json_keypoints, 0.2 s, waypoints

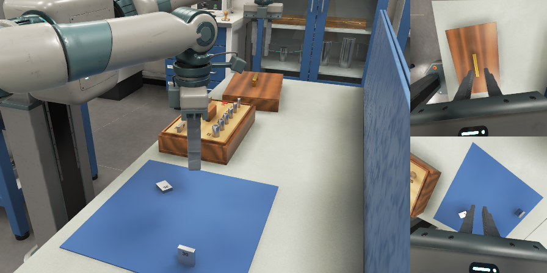R 550 -299 107, 0 1 -100, 40 -92 -1, 21. L 531 402 164, 0 0 -100, 99 11 0, 32. Base. Camera 788 -891 484, -30 84 -45, 94 34 0
{"right": {"points": [550.5, -300.0, 226.9, 542.2, -280.5, 107.0, 558.7, -318.0, 106.8]}, "left": {"points": [531.1, 402.7, 283.9, 556.6, 405.3, 163.9, 505.2, 399.6, 163.9]}, "base": [0.0, 0.0, 0.000]}

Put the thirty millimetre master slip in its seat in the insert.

{"right": {"points": [569.0, -362.5, 222.9, 564.4, -342.9, 102.8, 574.1, -382.8, 103.0]}, "left": {"points": [531.1, 402.9, 283.9, 556.7, 405.5, 163.8, 505.2, 399.8, 163.9]}}
